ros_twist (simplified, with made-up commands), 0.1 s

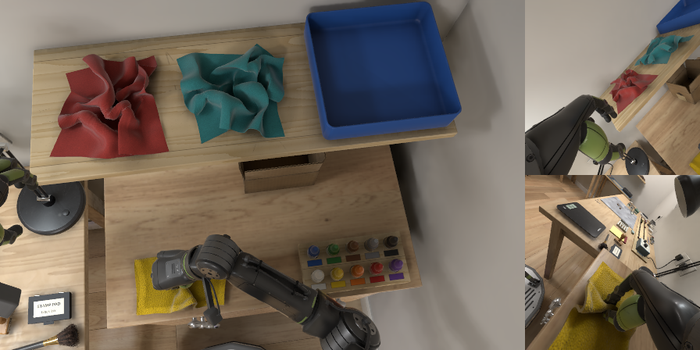R 412 4 19, 1 0 -100, 10 99 0, 4, tips 14 31 125, 23 49 125, 9 52 125, -10 43 56, -22 42 51. L 500 135 442, 21 -3 -98, -92 34 -21, 48, tips 15 -15 124, 24 -78 125, 6 -78 125, -9 -41 66, -21 -39 60. Base. Camera 277 -144 1044, 31 -8 -95, -22 -98 1

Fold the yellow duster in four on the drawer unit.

right_twist: {linear: {x: 0.012, y: 0.007, z: 0.059}, angular: {x: 0.00, y: 0.00, z: 0.00}}
right_gripper: {position: 0.000}
right_thumb: {thumb_x: 0.000, thumb_y: 0.000, thumb_z: 0.000}
right_index: {index_x: 0.000, index_y: 0.000, index_z: 0.000}
right_middle: {middle_x: 0.000, middle_y: 0.000, middle_z: 0.000}
right_ring: {ring_x: 0.000, ring_y: 0.000, ring_z: 0.000}
right_little: {little_x: 0.000, little_y: 0.000, little_z: 0.000}
left_twist: {linear: {x: 0.000, y: 0.000, z: 0.000}, angular: {x: 0.00, y: 0.00, z: 0.00}}
left_gripper: {position: 0.048}
left_thumb: {thumb_x: 0.000, thumb_y: 0.000, thumb_z: 0.000}
left_index: {index_x: 0.000, index_y: 0.000, index_z: 0.000}
left_middle: {middle_x: 0.000, middle_y: 0.000, middle_z: 0.000}
left_ring: {ring_x: 0.000, ring_y: 0.000, ring_z: 0.000}
left_little: {little_x: 0.000, little_y: 0.000, little_z: 0.000}
cmd_vel: {linear: {x: 0.000, y: 0.000}, angular: {z: 0.00}}
